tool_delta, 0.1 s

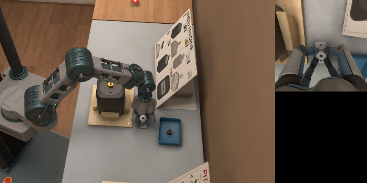R 62 1336 857, 0 100 0, 70 0 -72, 28, tips 0 -23 157, 24 0 157, 0 24 157, -23 0 157. Base. Camera 1360, 2 80 60, 100 -3 0

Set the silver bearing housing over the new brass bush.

R500500493500500500484t500508496i486500493m500485493r514500493 B500500500
